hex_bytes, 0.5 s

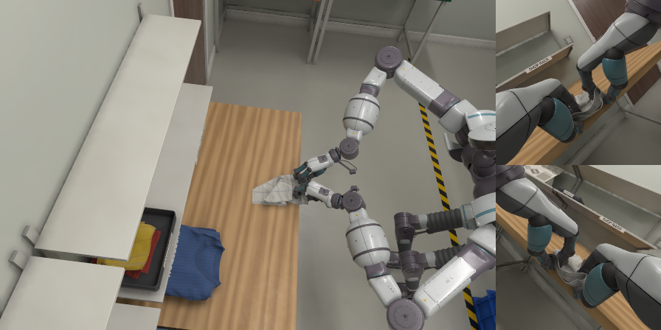R 343 1401 938, -43 89 -12, -86 -45 -24, 3, tips 22 49 151, 30 69 153, 6 75 154. L 335 1402 850, -42 88 22, 79 47 -40, 3, tips 23 -50 150, 30 -71 153, 6 -75 153. Base. Camera 2194, 5 81 58, 100 -7 0

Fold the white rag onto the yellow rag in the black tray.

8297ED7BB7FF80F7E7FFF8018257FC8017DA7FB8007DF7F88288137BF7FA7FD811FFF8017DF7F87FC8197FA80081E7F1800800800
